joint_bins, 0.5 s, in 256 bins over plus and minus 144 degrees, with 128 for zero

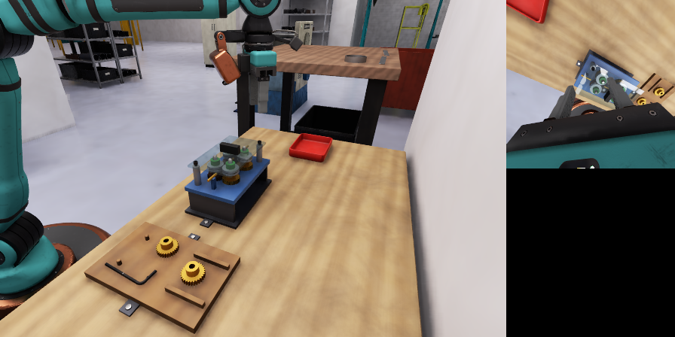R joints -23 15 73 0 91 167, 751 298 231, 0 0 -100, 59 -81 0, 60. Camera 952 -309 412, -29 82 -49, 94 33 0

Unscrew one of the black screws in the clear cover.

128 128 134 128 122 128 50
